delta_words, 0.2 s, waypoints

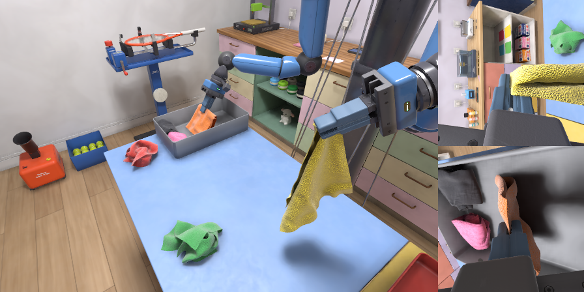R -80 514 915, -46 83 -31, 69 56 47, 3. L 167 222 329, -88 47 1, 47 88 8, 5. Base. Camera 607, -2 62 79, 100 3 0

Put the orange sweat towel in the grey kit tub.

R right 16 down 18 away 12 tipaway 2 tipright 3 close 3 L away 1 close 5 B500500500
